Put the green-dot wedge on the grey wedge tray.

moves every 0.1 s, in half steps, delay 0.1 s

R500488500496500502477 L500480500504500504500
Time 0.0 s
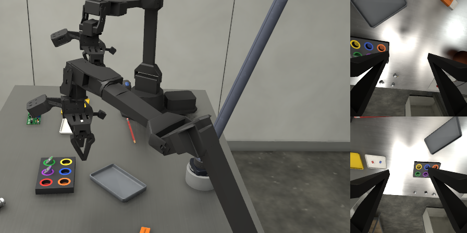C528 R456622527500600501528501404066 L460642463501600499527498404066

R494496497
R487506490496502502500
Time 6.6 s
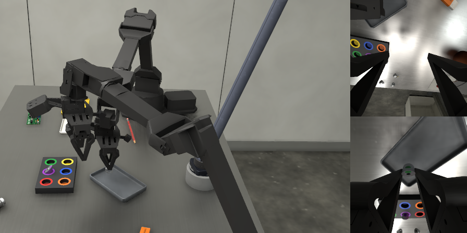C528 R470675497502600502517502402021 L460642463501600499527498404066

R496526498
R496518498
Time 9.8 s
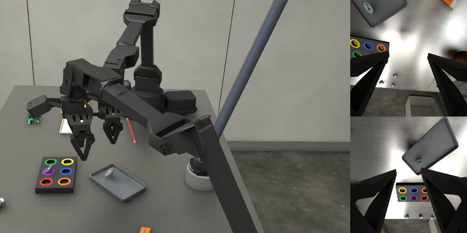C528 R472656505502600504517503402042 L460642463501600499527498404066

hold
hold
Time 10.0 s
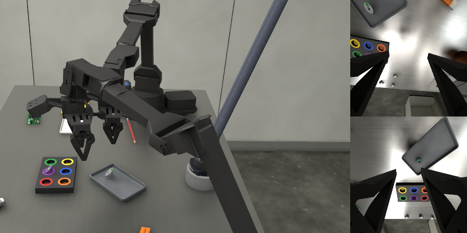C528 R472656505502600504517503402042 L460642463501600499527498404066

hold
hold
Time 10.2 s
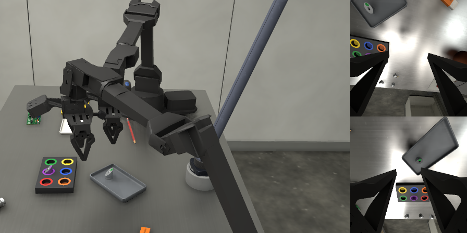C528 R472656505502600504517503402042 L460642463501600499527498404066

hold
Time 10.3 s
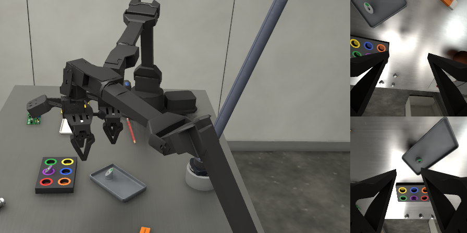C528 R472656505502600504517503402042 L460642463501600499527498404066

hold
hold
hold
hold
hold
hold
hold
hold
hold
hold
hold
hold
hold
R500474500
done
